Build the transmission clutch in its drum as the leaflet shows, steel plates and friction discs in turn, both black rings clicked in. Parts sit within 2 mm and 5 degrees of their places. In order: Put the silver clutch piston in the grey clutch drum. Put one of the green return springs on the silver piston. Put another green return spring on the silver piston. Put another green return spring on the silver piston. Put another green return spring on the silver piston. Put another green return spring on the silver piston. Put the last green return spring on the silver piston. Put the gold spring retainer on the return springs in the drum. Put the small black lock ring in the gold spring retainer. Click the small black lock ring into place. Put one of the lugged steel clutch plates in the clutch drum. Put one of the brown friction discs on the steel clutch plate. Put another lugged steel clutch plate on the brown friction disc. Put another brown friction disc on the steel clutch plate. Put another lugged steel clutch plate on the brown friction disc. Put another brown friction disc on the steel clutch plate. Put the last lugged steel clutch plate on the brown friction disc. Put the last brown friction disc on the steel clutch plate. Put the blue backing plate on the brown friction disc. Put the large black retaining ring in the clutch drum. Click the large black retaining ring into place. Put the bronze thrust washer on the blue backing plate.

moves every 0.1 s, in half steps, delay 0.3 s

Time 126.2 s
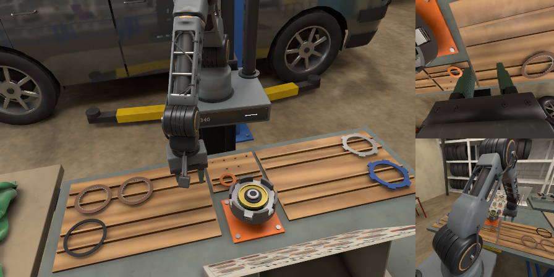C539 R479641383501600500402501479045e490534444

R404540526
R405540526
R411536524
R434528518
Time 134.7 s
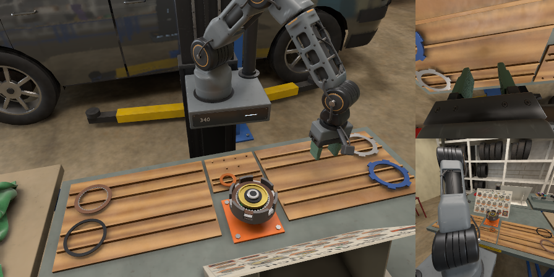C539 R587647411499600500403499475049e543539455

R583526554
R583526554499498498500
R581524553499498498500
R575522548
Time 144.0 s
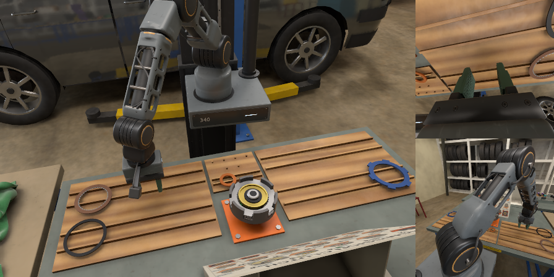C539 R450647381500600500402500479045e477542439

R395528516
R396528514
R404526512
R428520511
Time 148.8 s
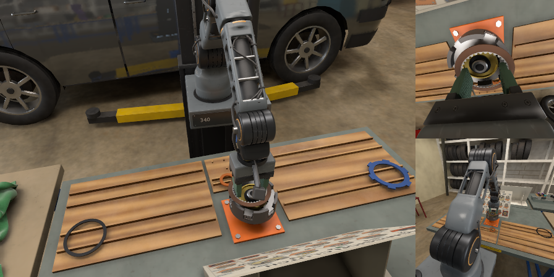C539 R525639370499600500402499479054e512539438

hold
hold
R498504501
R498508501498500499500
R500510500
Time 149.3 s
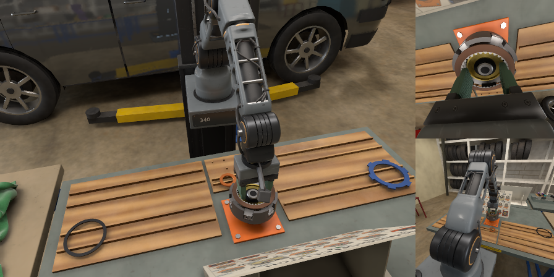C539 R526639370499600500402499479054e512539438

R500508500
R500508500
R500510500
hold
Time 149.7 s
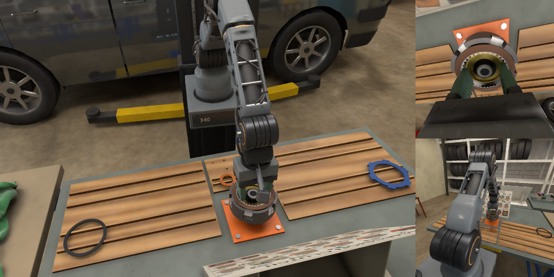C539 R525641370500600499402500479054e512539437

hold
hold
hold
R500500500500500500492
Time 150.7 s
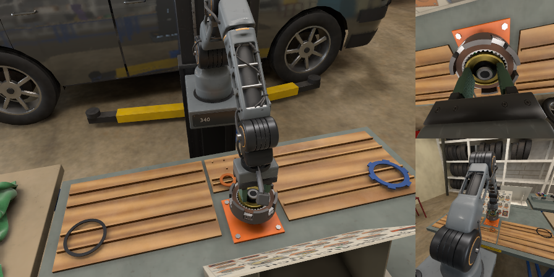C539 R526643370500600499402500479046e513540437

R500486500
R500480500
R502476501500500500503
R522476506
R547480514
R574490521
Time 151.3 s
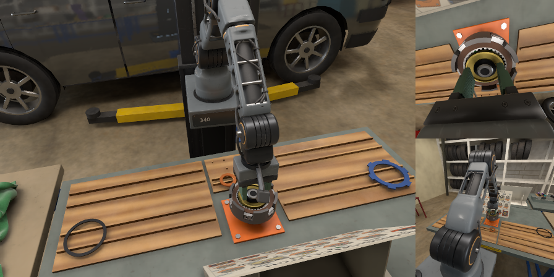C539 R526639370500600499402500479046e512538438

R592496527500500500503
R601500528
R601502528502500499500
R602510530
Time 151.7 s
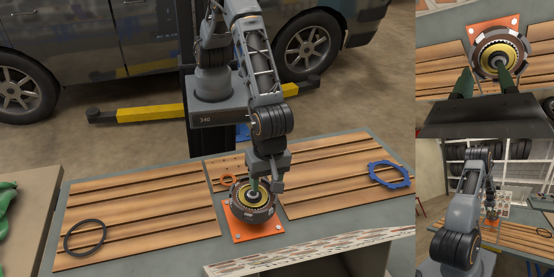C539 R538636374500600499402499479049e519537441

R601516528
R601520526
R599526527
R599528529
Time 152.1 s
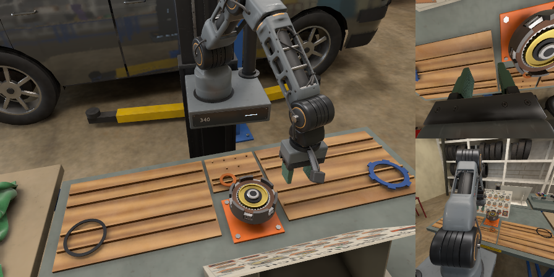C539 R560637380499600499402499479049e529540443

R597528529
R597528527
R596528525
R597528527
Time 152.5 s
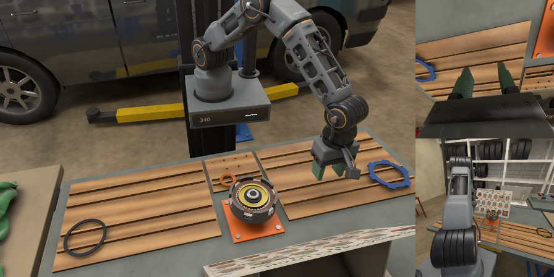C539 R582643387499600499402499479049e541547443

R597528527
R599528529501500498500
R597528527
R597528527
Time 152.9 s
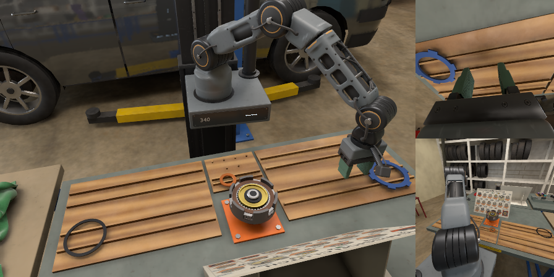C539 R604649393499600499402499479049e553558445

R590526525
R567520519
R542514511
R520506505
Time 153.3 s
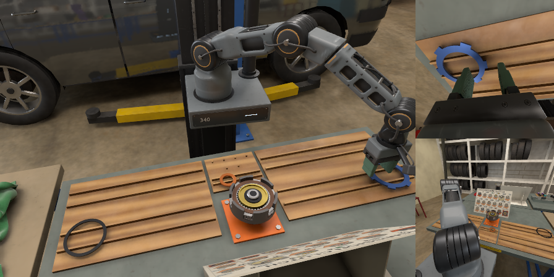C539 R627656400500600500402500479049e563576447

hold
hold
hold
hold
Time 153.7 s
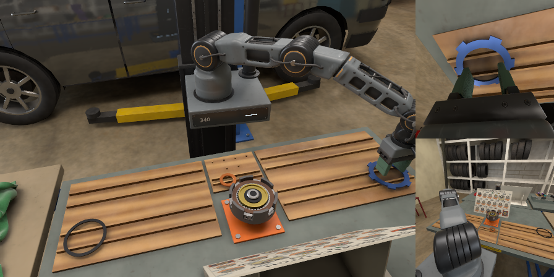C539 R633658402500600500402500479049e566584448

hold
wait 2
R499510498
R501518498
R502522499
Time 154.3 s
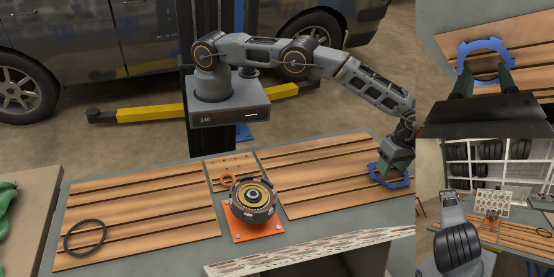C539 R633658402500600500402500479049e566584448

R502518499501498502510
R500510500
R500504500500500500500
R500500500
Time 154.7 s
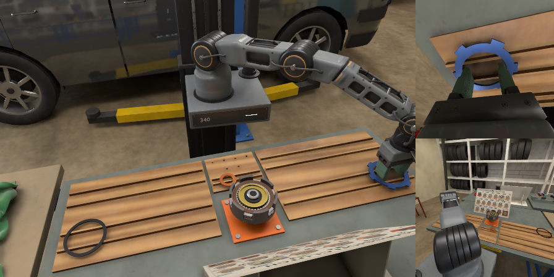C539 R634662402500600500402500479049e566588448

hold
hold
hold
hold
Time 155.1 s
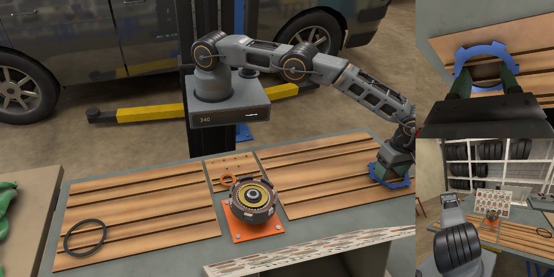C539 R634663402500600500402500479056e566589448

R500484500
R496470499
R473466491
R443472482
R419472477
R406468476
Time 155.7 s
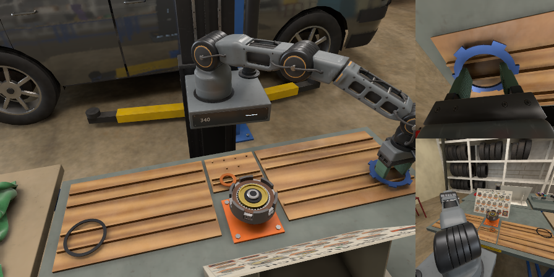C539 R633659401500600500402500479056e565582447

R404466475
R403468473
R401468471
R401466473
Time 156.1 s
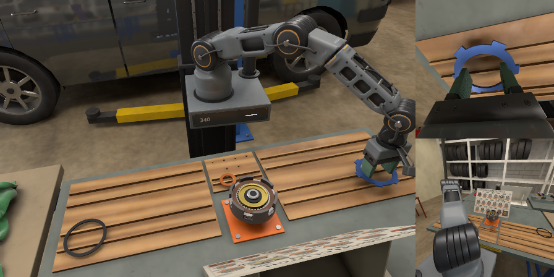C539 R612652395500600500402500479056e555562445

R403466473
R403468473
R403468471
R403468471
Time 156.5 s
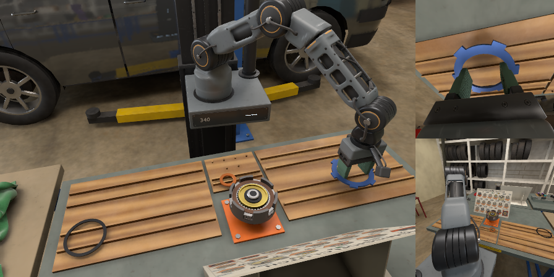C539 R591645389500600500402500479056e543549444

R401470471
R401474471
R399482472
R398490470
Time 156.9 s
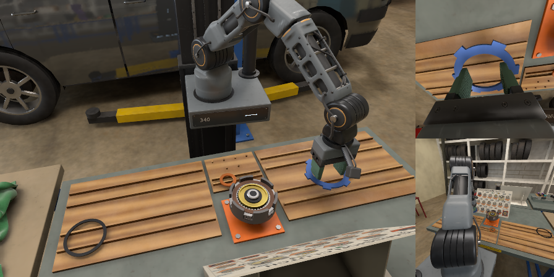C539 R572639384500600500402500479056e532541443

R398496470
R401500471
R403506473
R408512473
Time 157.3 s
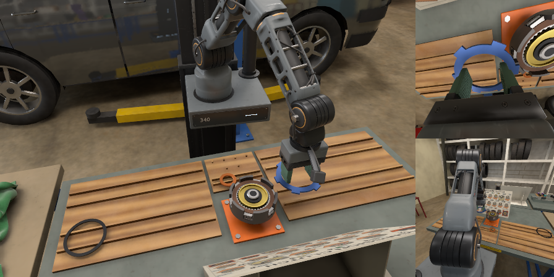C539 R549636377500600500402500479056e521538442

R433514481
R459514488
R482508495
R495502497
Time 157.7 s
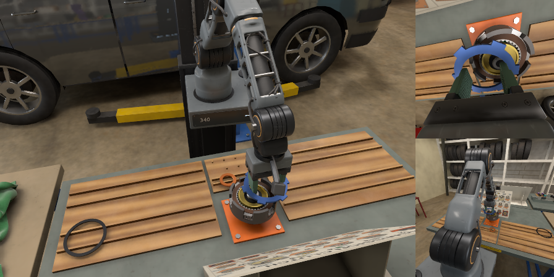C539 R529638371500600501402500479056e513538438

hold
hold
R500502500
R500506500
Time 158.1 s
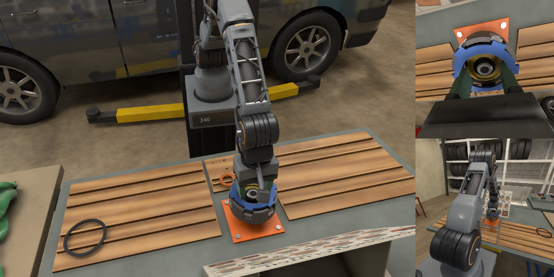C539 R525639370500600500402500479056e512539437

R500508500
R500510500
R500510500
R500510500
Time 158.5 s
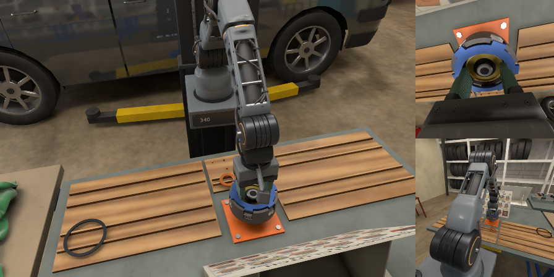C539 R525641370500600500402500479056e512540437

hold
hold
hold
R500498500500500500492
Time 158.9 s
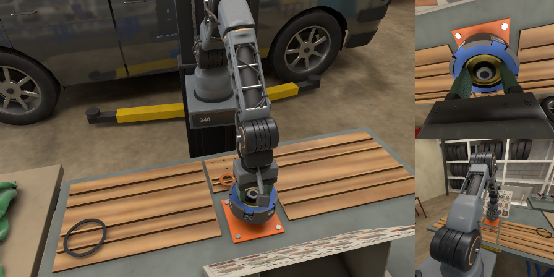C539 R525643370500600500402500479056e513541436

hold
hold
hold
hold
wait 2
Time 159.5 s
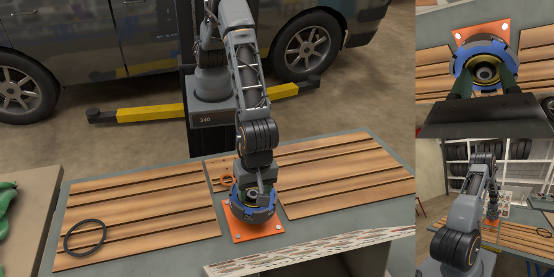C539 R525643370500600500402500479048e513541436

hold
R500492500
R500480500
R500470500
R500466500
R500478500
R500492500
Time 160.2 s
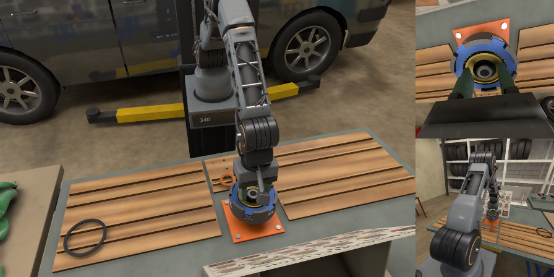C539 R525640370500600500402500479048e512539438

R500500500
hold
B501500500
B507500500
B514500500
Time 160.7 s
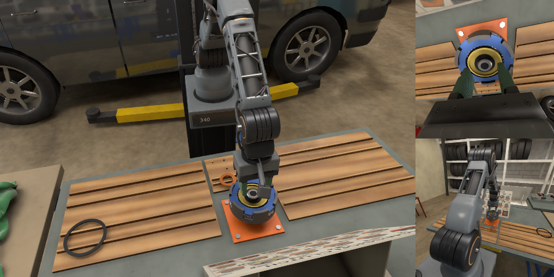C539 R525636370500600500402500479048e512538439

B515500500
B508500500
hold
hold
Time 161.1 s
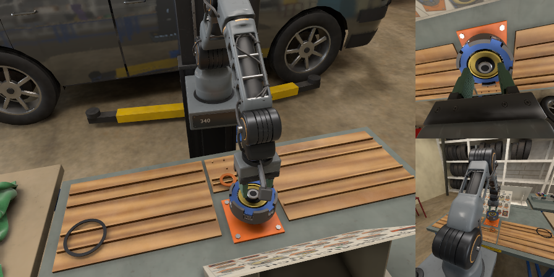C539 R526636366500600500402500479048e513538434

hold
hold
hold
R485494500500500500512
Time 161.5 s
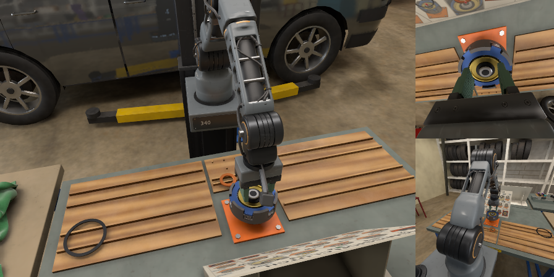C539 R526636365500600500402500479048e513538434

R466490497
R434494495
R409500492
R394504490
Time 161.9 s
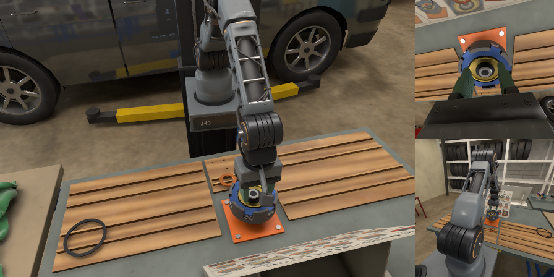C539 R524635365500600500402500479048e511537434

R390506491
R392510492
R394516492
R394522492
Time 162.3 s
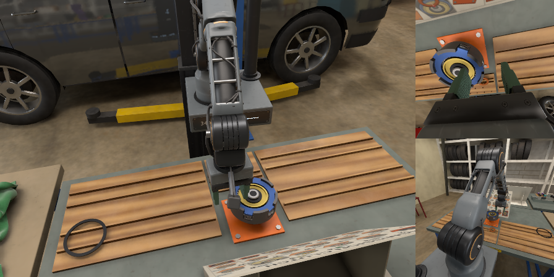C539 R501635363500600500402500479060e501538433

R394526490
R394528490
R396530491
R396530491
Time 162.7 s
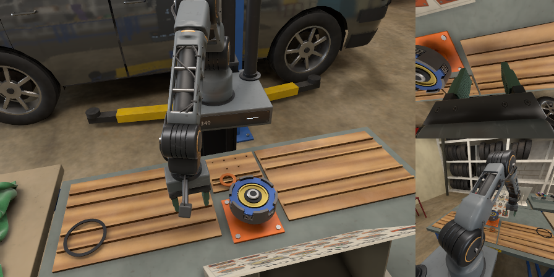C539 R480639361500600501402501479060e491542429

R396530491
R396530491
R396530491
R396532491
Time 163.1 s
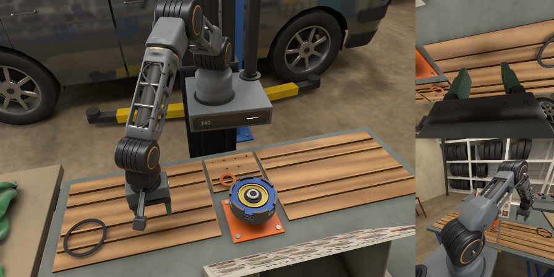C539 R454647358501600501402501479060e479551426

R396532491
R398530491498500501500
R404528491
R428522493
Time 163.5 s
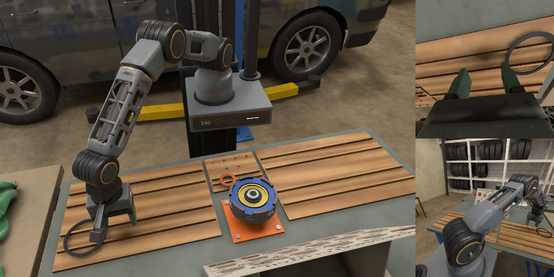C539 R434653357501600501402501479060e467566423

R455514496
R478506496
hold
hold
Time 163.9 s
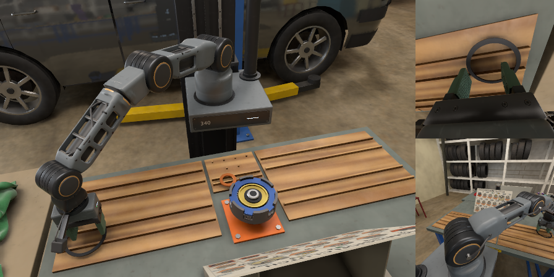C539 R416658355501600500402501479060e459583422

hold
hold
R500508500
R500518500501502502500
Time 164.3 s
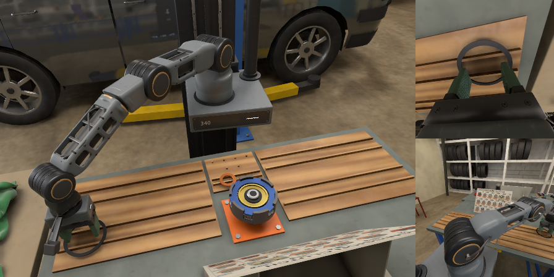C539 R414659355501600500402501479060e459584422

R500520500
R500516500500500500510
R500510500
hold
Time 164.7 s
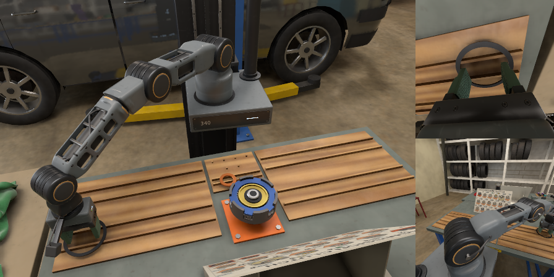C539 R414662355500600500402500479060e459586422

hold
hold
hold
R500484500
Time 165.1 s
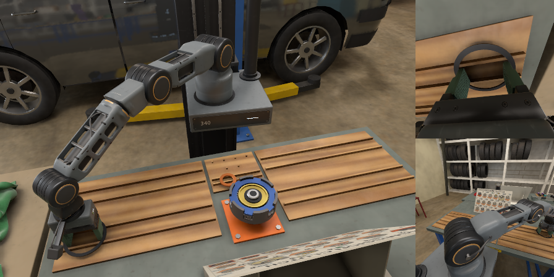C539 R414663355500600500402500479068e459587422

R504468501
R530468502
R558474507
R582474511
R595470513
